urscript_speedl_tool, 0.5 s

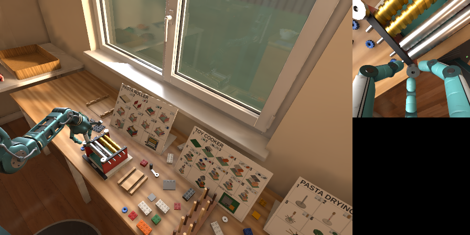R -398 784 681, 0 100 1, -30 1 -95, 32, tips 0 -25 152, 21 12 152, -21 12 153. Base. Camera 918, 6 64 76, 99 -10 0

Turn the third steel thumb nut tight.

speedl(in_tool([0.001, 0.007, 0.004, -0.01, 0.01, 0.08]), a=5)
rq_move(222)
set_thumb([0.000, 0.015, 0.000])
set_index([-0.012, -0.008, 0.002])
set_middle([0.014, -0.008, 0.000])
set_base([0.000, 0.000, 0.000])
